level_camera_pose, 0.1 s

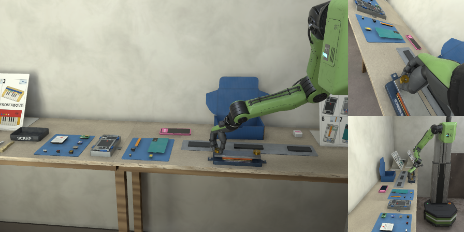R 185 625 1339, -1 100 0, -47 0 88, 20, tips 14 29 124, 25 63 125, 6 65 125, -10 41 60. Base. Camera 675, 0 34 94, 100 0 0
R546656585499600500453500588020t500500500i500500500m500500500r500500500 B500500500

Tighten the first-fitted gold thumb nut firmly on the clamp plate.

R546656585500600496480504598004t505535484i496482493m499483492r500500498
